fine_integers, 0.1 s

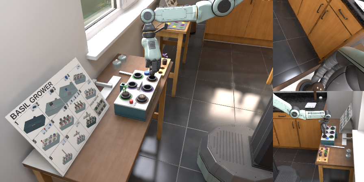R 648 224 152, 12 -21 -97, -49 84 -24, 25, tips 19 32 149, 31 75 150, 9 78 149, -13 52 68. Base. Camera 415 1174 730, 26 -76 -60, -95 -32 -1
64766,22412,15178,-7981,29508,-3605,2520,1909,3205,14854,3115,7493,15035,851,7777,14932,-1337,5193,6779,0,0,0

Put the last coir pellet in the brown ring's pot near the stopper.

64590,22575,14078,-7418,29606,-3610,1064,2022,4181,14661,2999,6833,14857,839,7424,14804,-1336,5201,6782,3,0,-4
